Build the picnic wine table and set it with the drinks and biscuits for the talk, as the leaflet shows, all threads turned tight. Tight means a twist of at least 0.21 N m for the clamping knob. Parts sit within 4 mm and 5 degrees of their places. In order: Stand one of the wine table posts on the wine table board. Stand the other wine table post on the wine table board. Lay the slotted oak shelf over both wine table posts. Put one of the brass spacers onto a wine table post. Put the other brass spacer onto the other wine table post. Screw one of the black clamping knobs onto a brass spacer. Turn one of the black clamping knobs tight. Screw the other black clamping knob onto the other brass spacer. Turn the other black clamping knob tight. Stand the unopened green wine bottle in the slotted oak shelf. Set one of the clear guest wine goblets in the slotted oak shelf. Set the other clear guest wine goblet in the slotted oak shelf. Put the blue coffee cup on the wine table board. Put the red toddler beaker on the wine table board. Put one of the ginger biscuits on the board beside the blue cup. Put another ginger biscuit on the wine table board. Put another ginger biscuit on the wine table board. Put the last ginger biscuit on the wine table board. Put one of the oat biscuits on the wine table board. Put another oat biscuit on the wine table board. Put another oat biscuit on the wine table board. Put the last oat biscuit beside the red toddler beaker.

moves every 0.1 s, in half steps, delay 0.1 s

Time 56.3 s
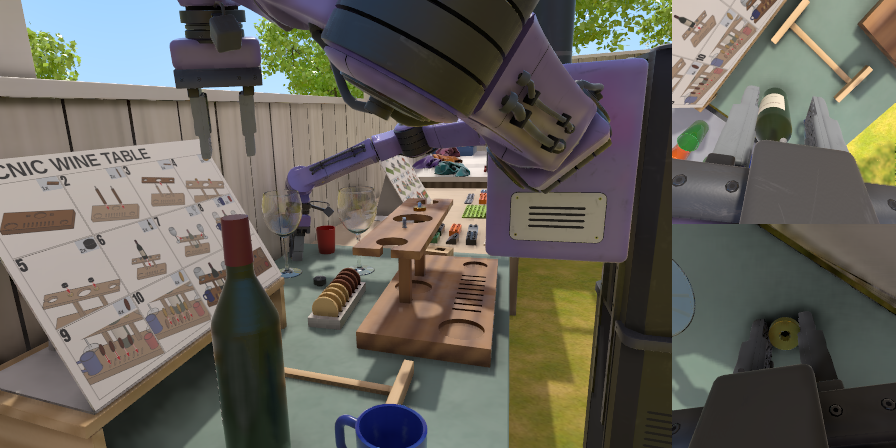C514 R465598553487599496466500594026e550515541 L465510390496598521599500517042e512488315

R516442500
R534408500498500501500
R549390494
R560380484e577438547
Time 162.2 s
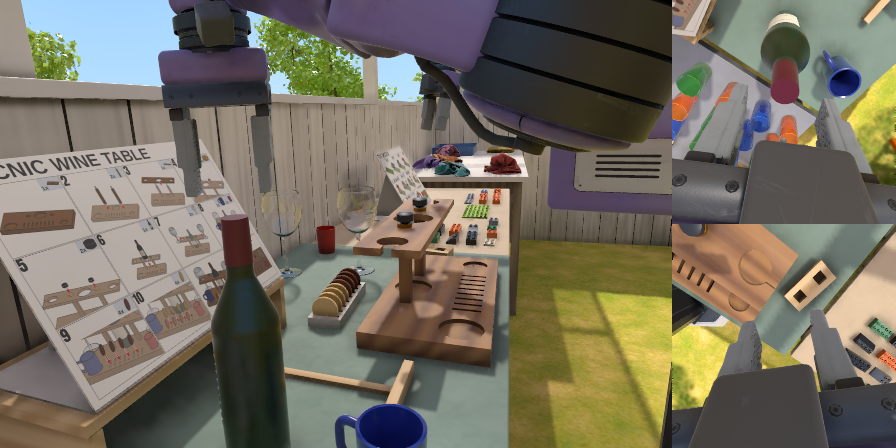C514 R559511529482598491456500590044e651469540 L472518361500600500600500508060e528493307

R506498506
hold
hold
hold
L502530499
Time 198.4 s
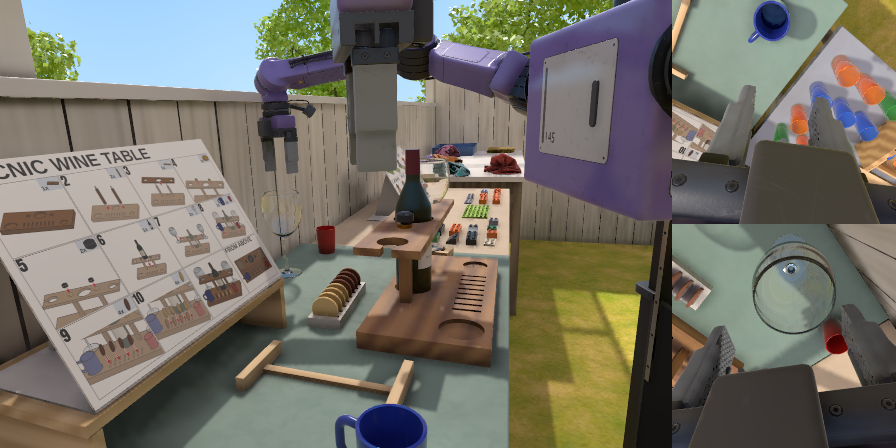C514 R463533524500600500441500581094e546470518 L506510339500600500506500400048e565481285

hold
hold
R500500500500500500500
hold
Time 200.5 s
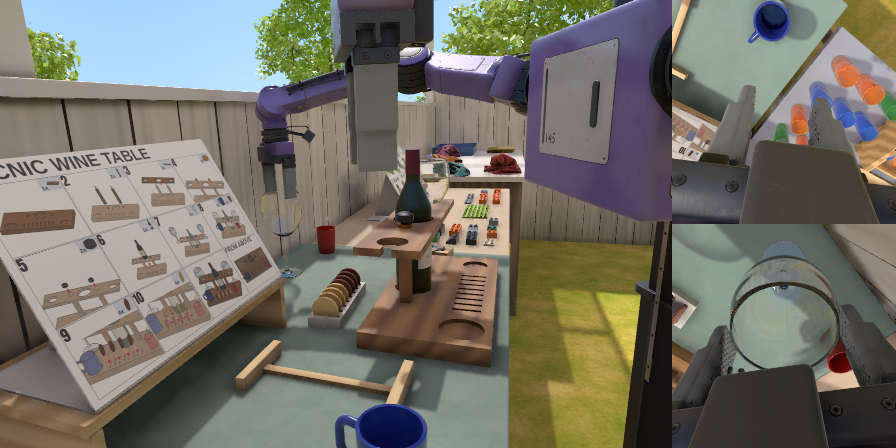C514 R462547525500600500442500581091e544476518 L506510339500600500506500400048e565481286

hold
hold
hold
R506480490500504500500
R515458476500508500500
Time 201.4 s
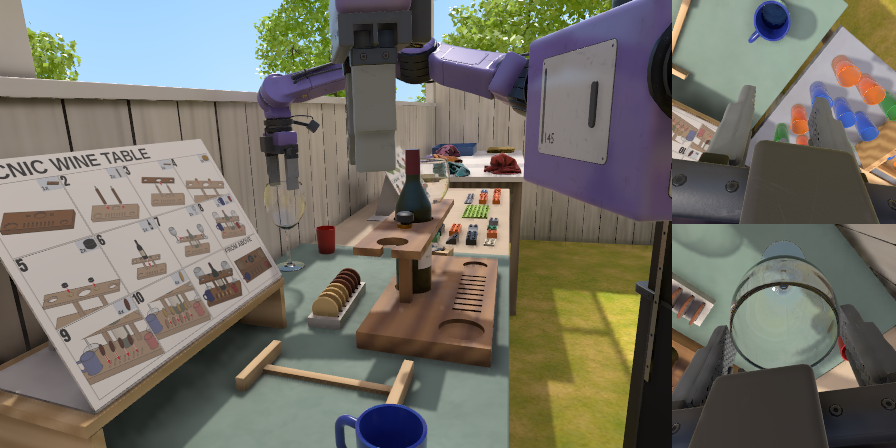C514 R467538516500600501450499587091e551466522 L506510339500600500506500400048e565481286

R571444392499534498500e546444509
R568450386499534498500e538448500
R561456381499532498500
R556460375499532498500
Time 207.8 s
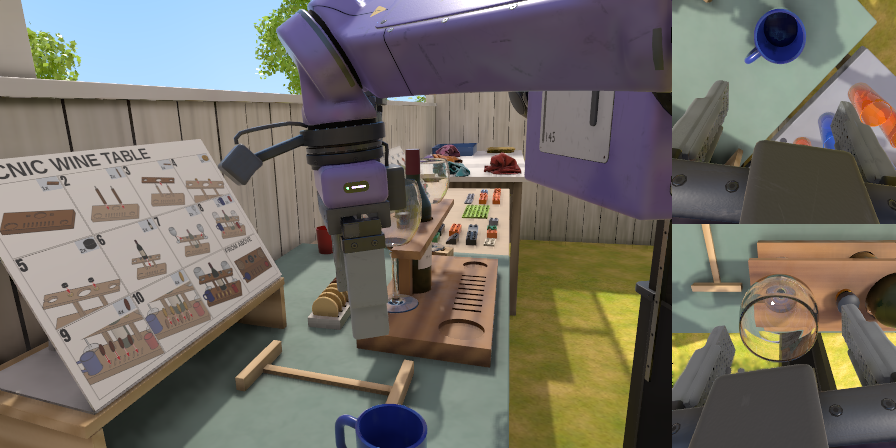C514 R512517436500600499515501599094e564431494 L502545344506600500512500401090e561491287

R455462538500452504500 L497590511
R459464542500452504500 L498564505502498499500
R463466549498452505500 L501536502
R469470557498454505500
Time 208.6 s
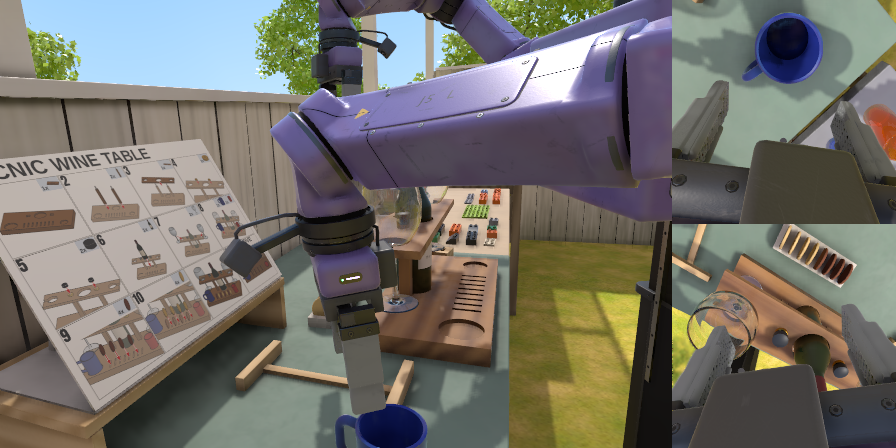C514 R500506455494600495457502590094e565442514 L502561345509600502515500401090e558497288

R507498585494456510500e538556584
R515504587496456509500
R524512587496454509500
R531516588496454509500
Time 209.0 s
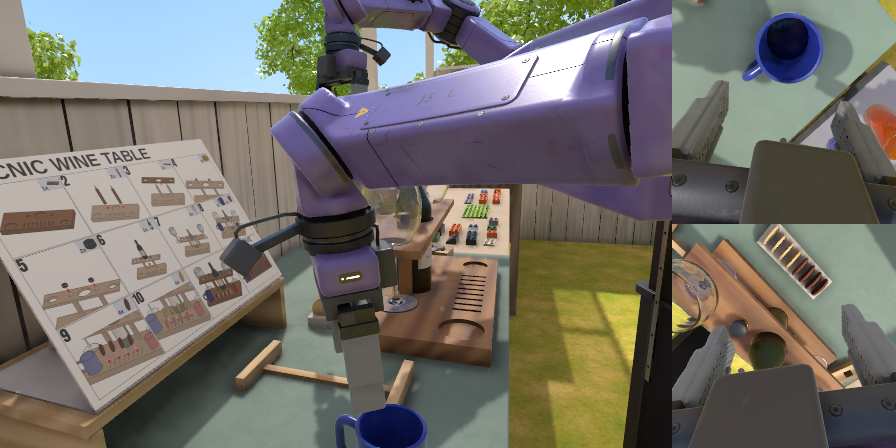C514 R501506468491599490438502578094e570450525 L501561345509600502515500401090e558497288

R536520589495454507500
R536520585495458507500
R533518571496464505500
R525516550497474504500
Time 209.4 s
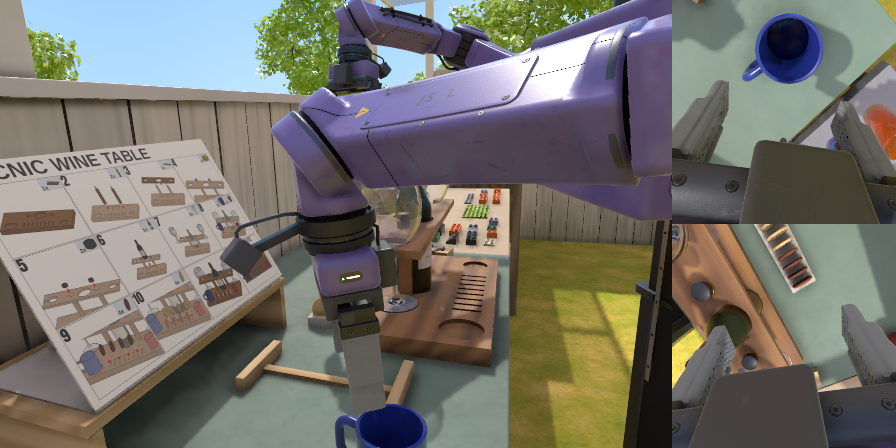C514 R507509484489598483418500557094e582467540 L502561346509600502515500401090e558497288

R514508526
R506504511500494500500
hold
hold
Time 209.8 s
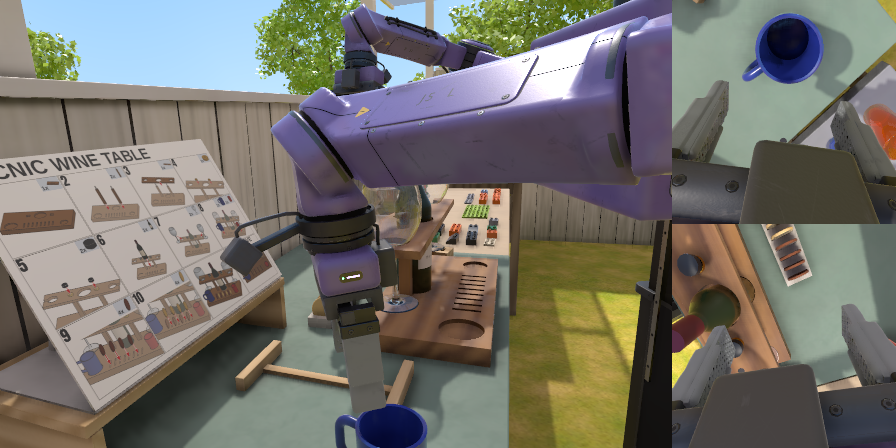C514 R509510488489598482414500552094e585471542 L501561345509600502515500401090e558497288

hold
L515516503
L530536505
L543562504
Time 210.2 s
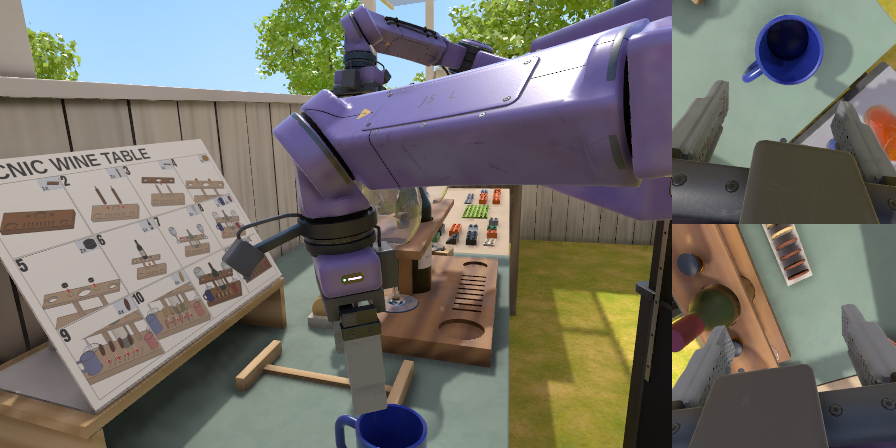C514 R509510488490598482414500552094e585471542 L502562346509600501515500401090e559497288

L543580504
L534582504
L517574502
L505558502498498501500
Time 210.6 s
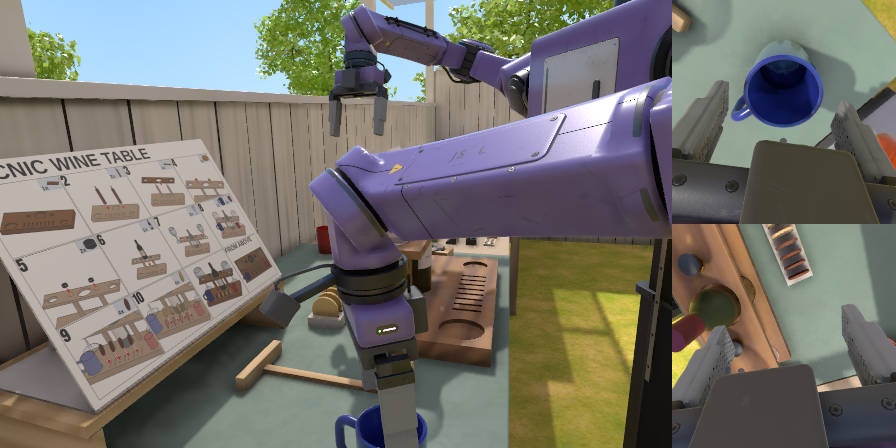C514 R509510488490598482414500552094e585471542 L509576346509600501515500401090e561500287

L502544499
L501528502
L502514499500500500500
L500504500e501510502
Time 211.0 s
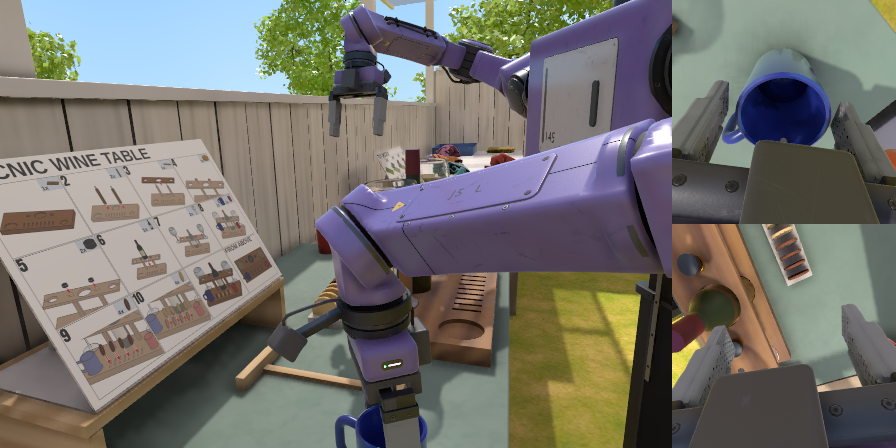C514 R509510488490598482414500552094e585471542 L509582347509600501515499401090e560502288

hold
hold
hold
hold
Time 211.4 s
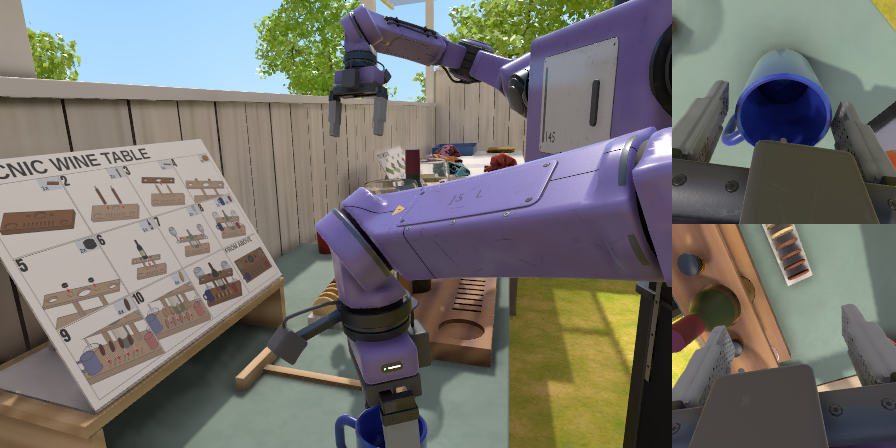C514 R509510488490598482414500552094e585471542 L509582347509600501515499401090e560503288

L500500500500500500460
L500500500500500500460
L500500500500500500460
L500500500500500500490
L500500500500500500490
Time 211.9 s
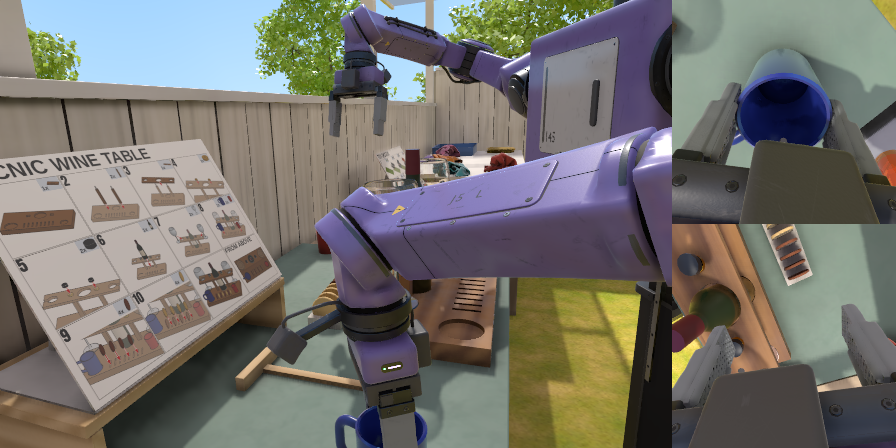C514 R509510488490598482414500552094e585471542 L509582347509600501515499401071e560503288

L500500500500500500490
L502488504500498500500
L504466512500492500500
L510448527500482500500
L516440546500470500500
L521442561500460500500
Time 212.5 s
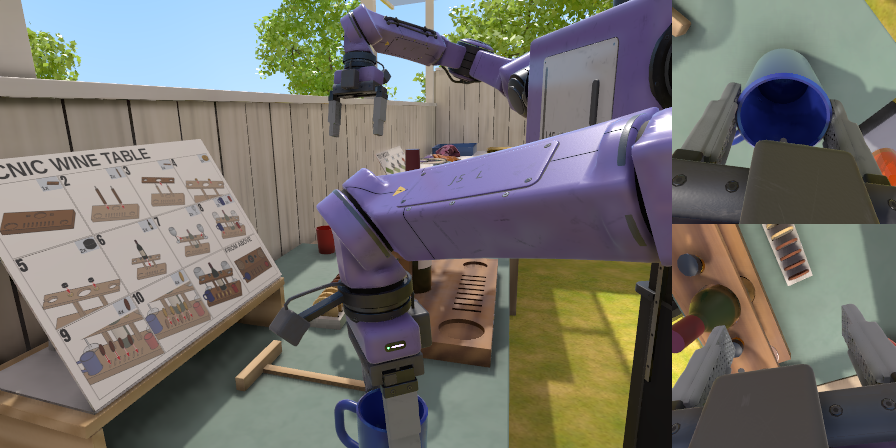C514 R509510488490598482414500552094e585471542 L510577349509600501522499402071e560502288

L523446569500454500500
L525452573500452500500
L529458571502452499500
L533466571502450499500e474492516
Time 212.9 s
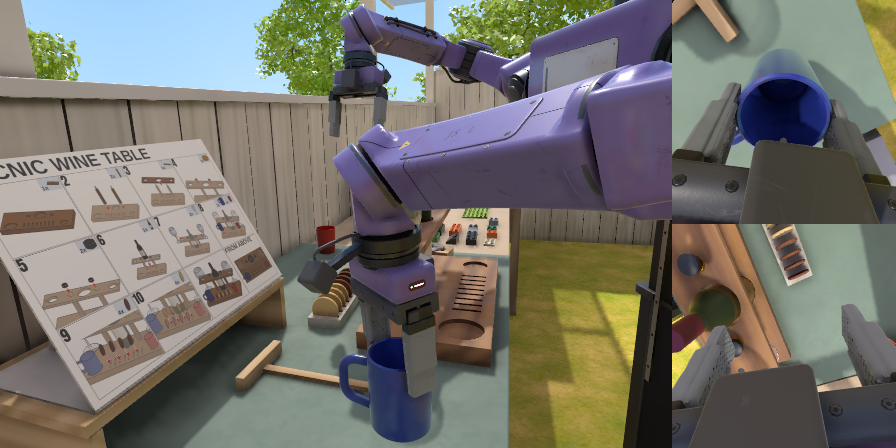C514 R509510488490598482414500552094e585471542 L514568360508600503546499411071e557499290

L539472568502450499500e475496518
L543478568500450500500e474496519
L549484567500452500500e473498521
L553490565500452500500
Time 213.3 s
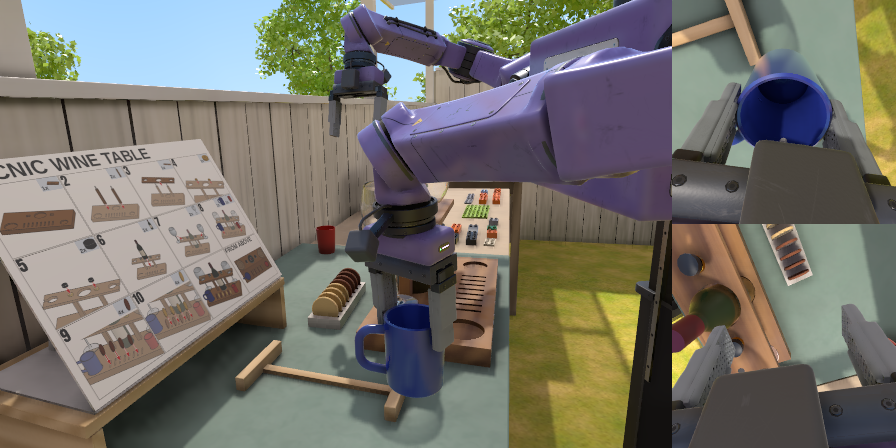C514 R509510488490598482414500552094e585471542 L521564373506600506572499431071e551497294

L556494566502452499500
L559498564502450499500
L562502565502450499500
L564506564500450500500
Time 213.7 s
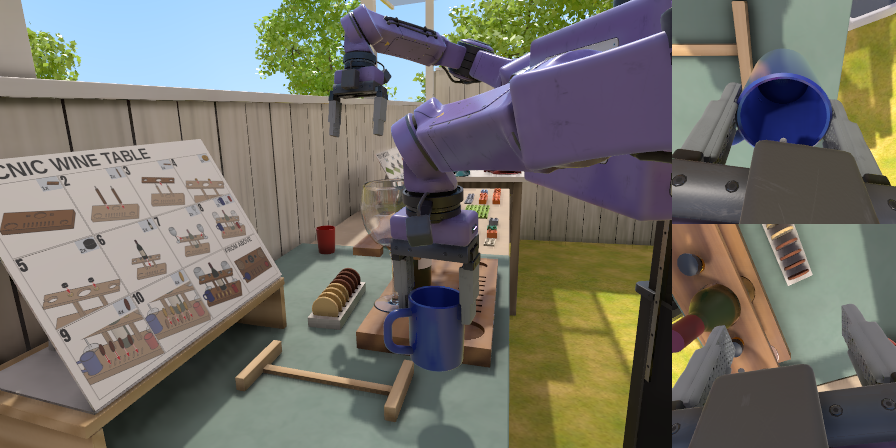C514 R509510488490598482414500552094e585471542 L530563383505600508587500451071e547497297

L559506564500452500500e457500546
L556506566500452500500e454506554
L552508567502452499500
L546508569502450499500
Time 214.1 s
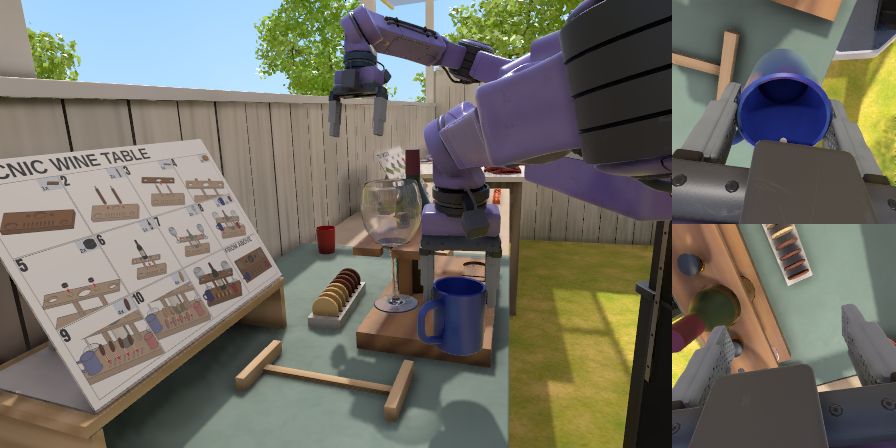C514 R509510488490598482414500552094e585471542 L539564394502600508597500477071e540497305

L540508571502450499500
L531508574500450500500e452498585
L522510579500450500500e456502592
L516510580500452500500e462504595
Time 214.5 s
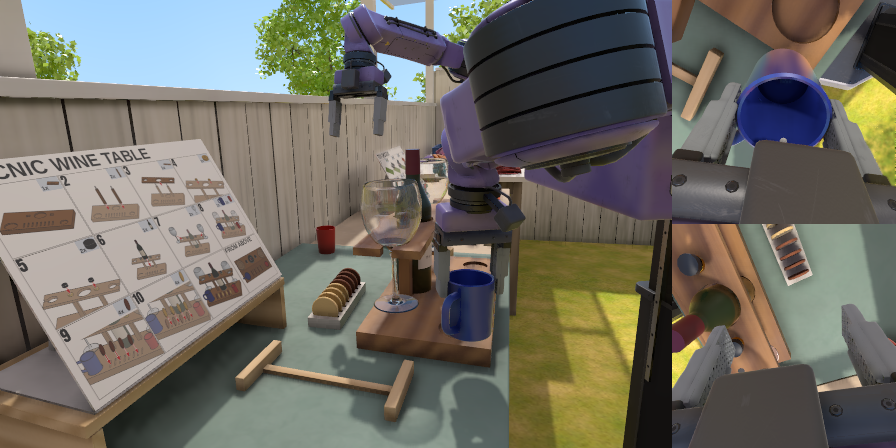C514 R509510488490598482414500552094e585471542 L546567408499600509600500509071e530497322

L509510581502452499500e470504597
L507508576502456499500
L504506563502462499500
L503502544500474500500
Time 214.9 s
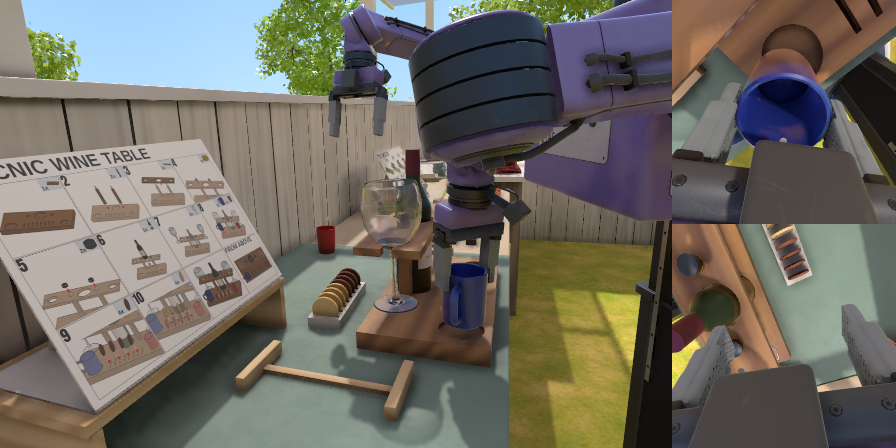C514 R509511488490598482414500552094e585471542 L548568420498600509594499535071e525497337

hold
hold
hold
hold
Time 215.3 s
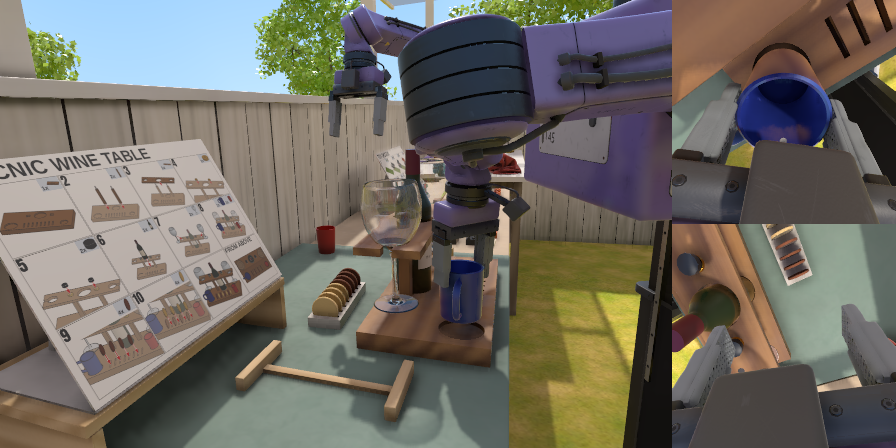C514 R509510488490598482414500552094e585471542 L548569423497600508592499540071e524496340

hold
L502512499
L503524496
L504534495e503528496
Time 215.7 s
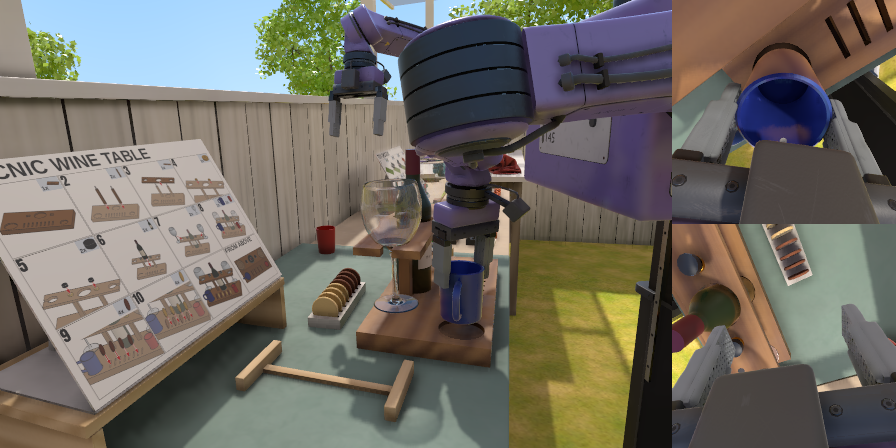C514 R509510488490598482414500552094e585471542 L548570423497600508592499540071e524497340

L503532496
L501528497
L499524498
L500516500
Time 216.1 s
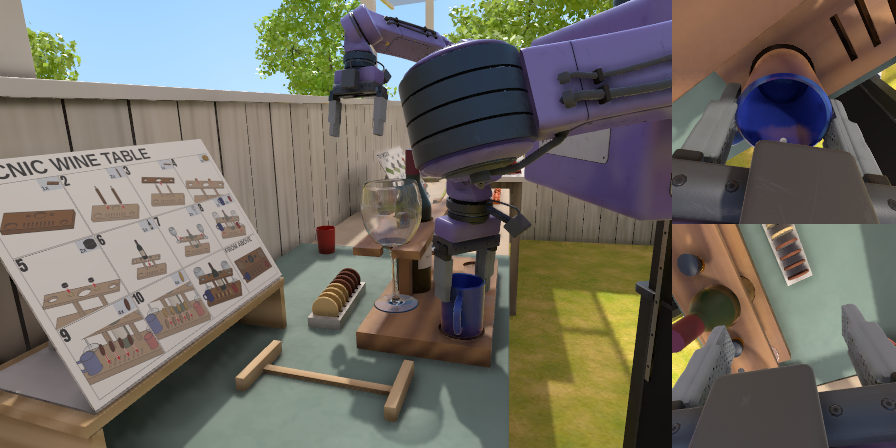C514 R509510488490598482414500552094e585471542 L548575423497600508592499540071e525501340

hold
hold
hold
L500498500
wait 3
R500498500500500500496 L500500500500500500513
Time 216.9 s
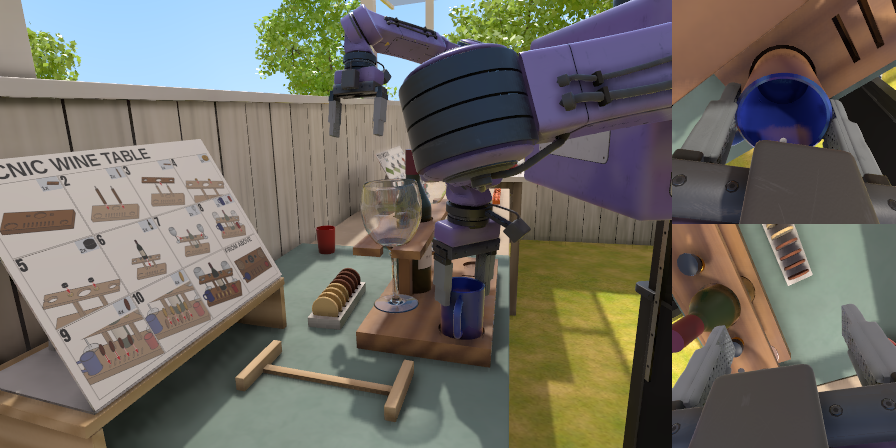C514 R509511488490598482414500552094e585471542 L548576423497600508592499540071e525502340

hold
hold
hold
hold
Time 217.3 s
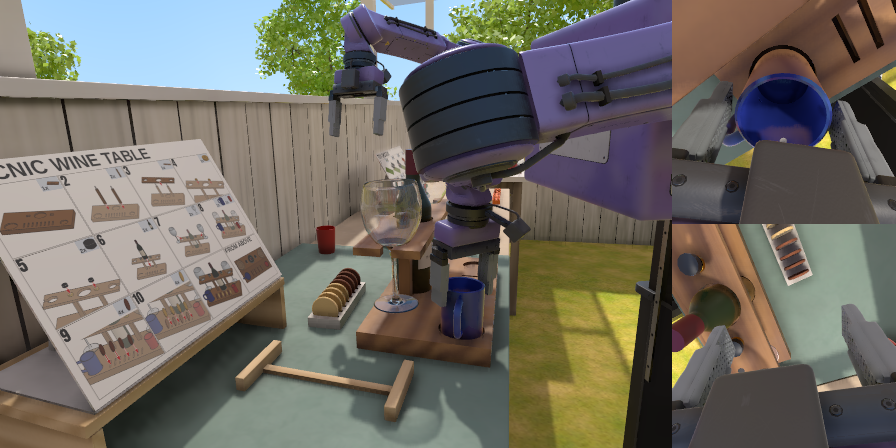C514 R509510488490598482414500552094e585471542 L548576423497600508592499540084e525502340

R501500497500500500496
hold
R500500500500500500496
R500500500
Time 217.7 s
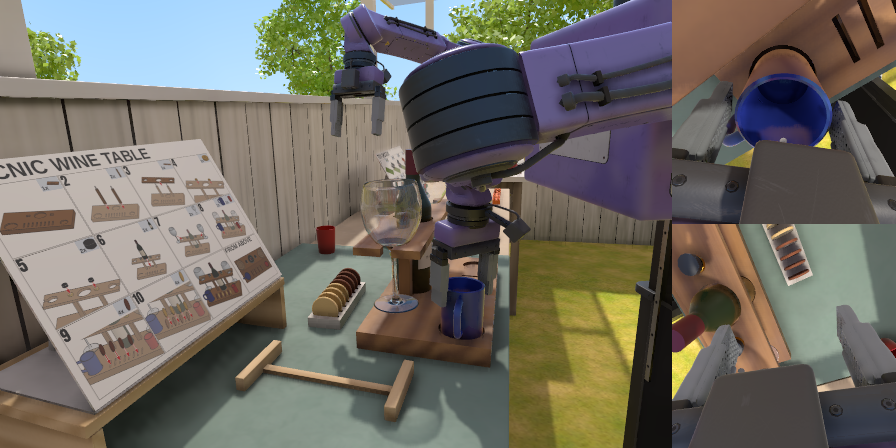C514 R509510488490598482414500552086e585471542 L548576423497600508592499540084e525502340

R500500500500500500496
hold
hold
R500500500 L500498500
R493512517500502500500 L500482500
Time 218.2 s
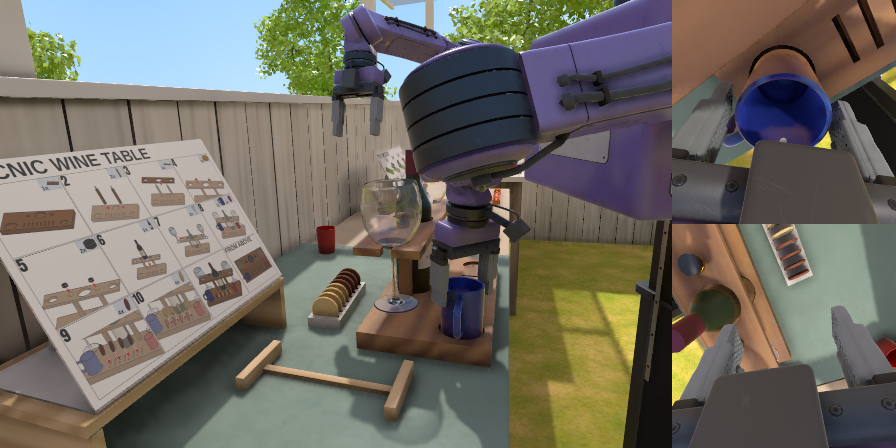C514 R509510488490598482414500552078e585471542 L548576423497600508592499540084e525502340

R487526539502506499500e503532510 L499458498
R478546569502508499497 L494436480500498500500
R469560591504512498500 L488424456499494498500e507452446
R466570602503512496500 L480418429498490496500e517446414
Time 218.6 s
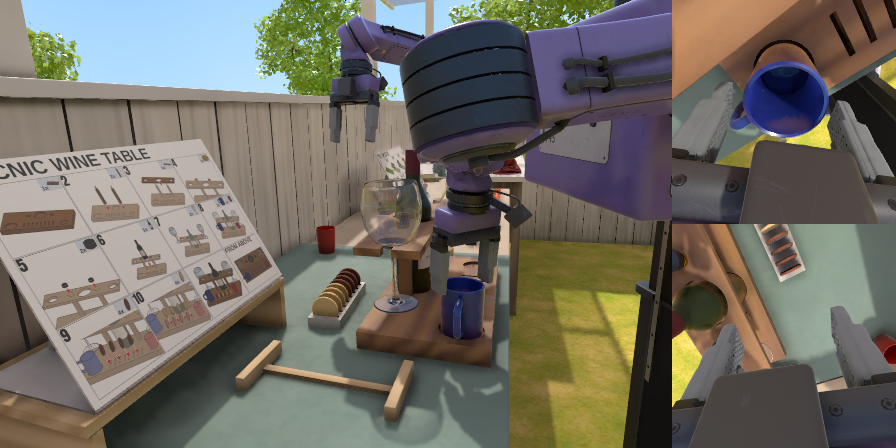C514 R506515495490598483416500554075e585475543 L548569421497600508591499541084e525498339

R464572606504514495500 L473414408496488493500e531446393
R464574606505514497500 L467414395496488493500e545444381
R465574607505516497500 L459416390497488495500e559452378
R465574609505516497500 L453418391e571460378
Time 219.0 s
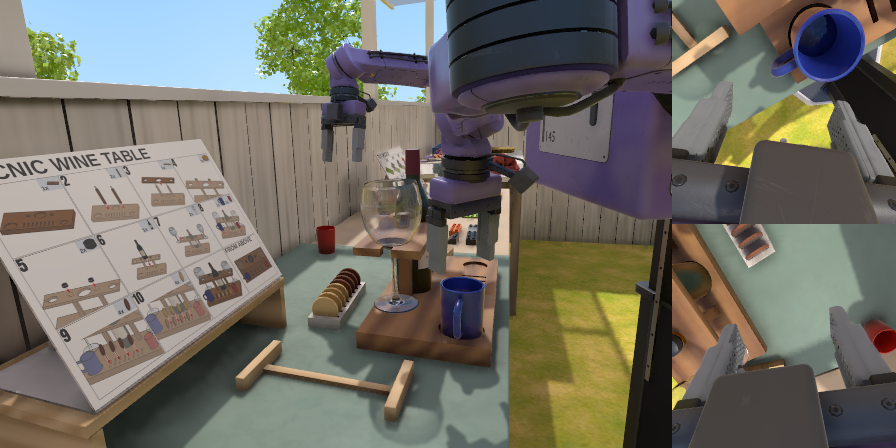C514 R500527512491598485420502561075e586480544 L543555406499600507588497547084e529489323

R466572611505516497500 L448418394501494497500e581470384
R471574611505516497500 L440422396502498499500e587476395
R471576611505516497500 L434424397504502503500e589486407
R474578609505516497500 L429428397503504505500e586494420
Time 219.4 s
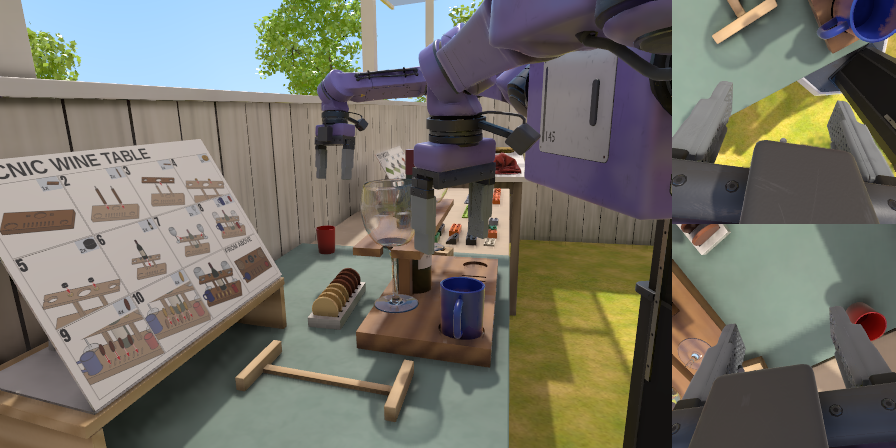C514 R495540531492599488426502568075e584481544 L534541389500600508587496549084e542483303

R475578611505516497500 L427428398504504507500e585500430
R480580611506518499500 L426430396504504507500
R482580610506518499500 L430430395506502506500
R484582606504518500500 L433430391506502506500
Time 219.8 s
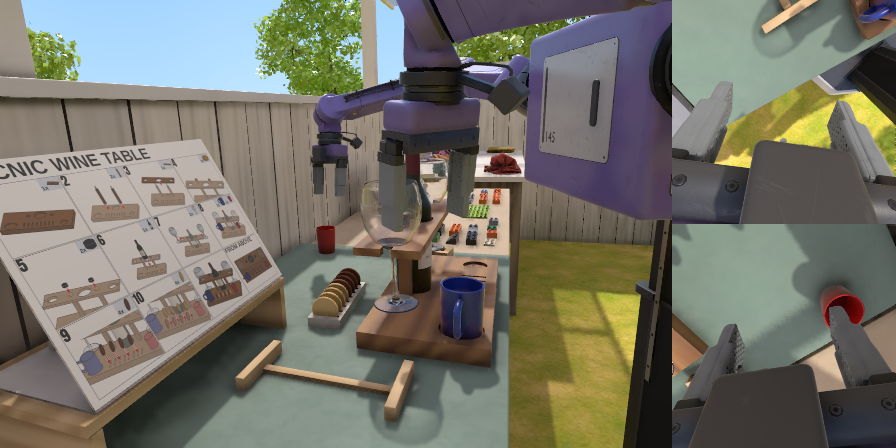C514 R491555551493599491434502575075e575481541 L521528370496599512588498547084e560482288

R486580605504516500500 L438432388507500505500
R487570591505514502500 L441434386508500507500
R490556574505510502500 L444436387506498508500
R492536545 L453444400506498506500
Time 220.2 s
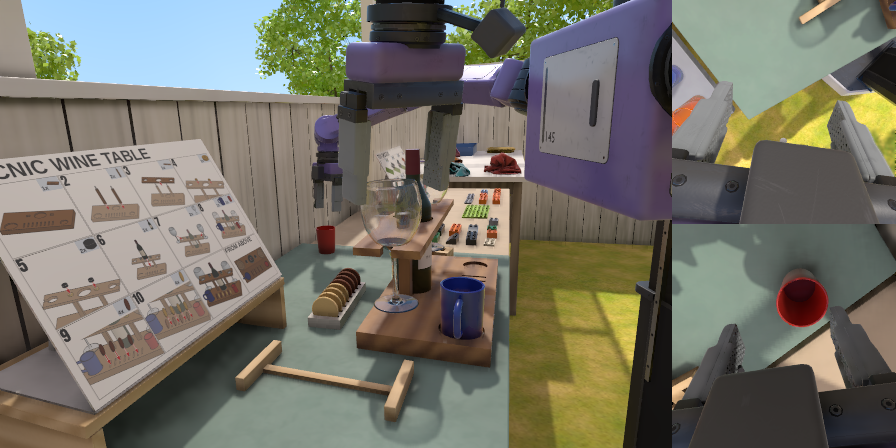C514 R489567567493600494441501581075e566485538 L511516351492598517588499547084e571483283

R494516523503504501500 L463454418505498504500
R497504506 L476472447
L488486473501498502500
hold
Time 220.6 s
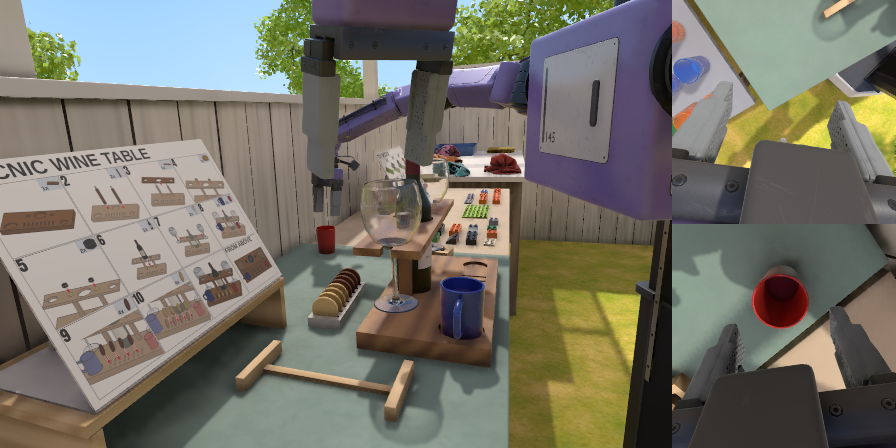C514 R489569570493600495442500582075e563487537 L506511341490598519588499548084e574483282

hold
hold
R495522496
R491544491
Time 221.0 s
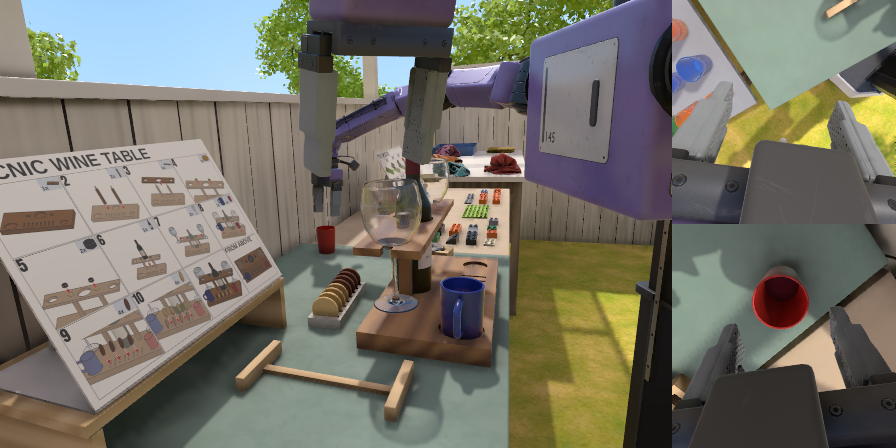C514 R488570570493600495442500582075e563487536 L506510340490598519588500548084e574483282

R490566490
R494572492
R498564496 L500500500
R500550500
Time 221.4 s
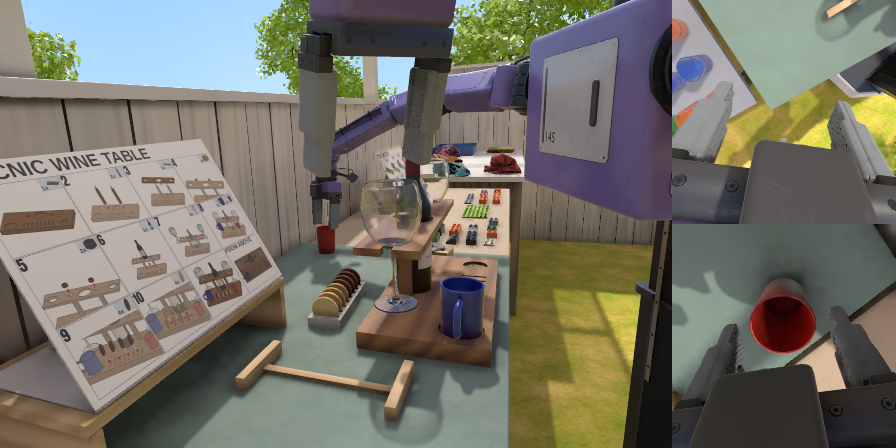C514 R487581568493600495442500581075e558493534 L505510340490598519588500548084e574483282

R500530500
hold
hold
hold
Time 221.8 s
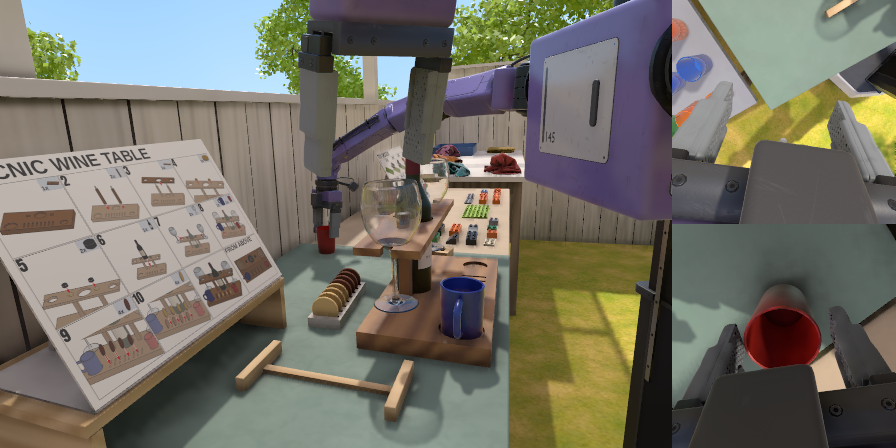C514 R487585568493600495442500582075e557495533 L506510340490598519588500548084e574483282

hold
R500498500500500500479
hold
hold
R500500500
